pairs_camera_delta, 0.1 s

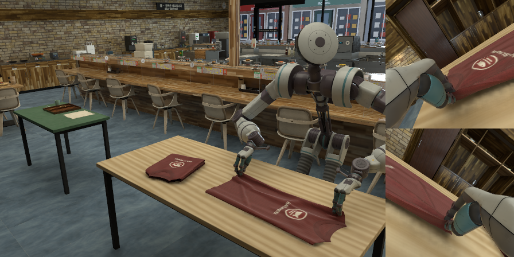R 292 268 1977, -24 97 -1, -64 -17 -75, 0, tips 23 50 153, 31 67 155, 4 58 153. L 689 391 1546, -25 97 1, 65 16 75, 0, tips 22 -44 154, 30 -63 155, 6 -65 154. Base. Camera 909, -4 -95 -30

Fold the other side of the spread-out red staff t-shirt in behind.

R: position x=-17 y=-11 z=-21 rotation rx=+3.2 ry=+1.4 rz=-3.1 thumb thumb_x=+4 thumb_y=+36 thumb_z=-17 index index_x=-2 index_y=-27 index_z=-13 middle middle_x=+3 middle_y=-9 middle_z=-5 | L: position x=-14 y=-11 z=-18 rotation rx=+3.2 ry=+1.3 rz=-3.1 grip=+1 thumb thumb_x=+4 thumb_y=-42 thumb_z=-19 index index_x=-3 index_y=+28 index_z=-13 middle middle_x=+1 middle_y=+11 middle_z=-6 | base forward=+0 left=+0 turn_left=+0.0
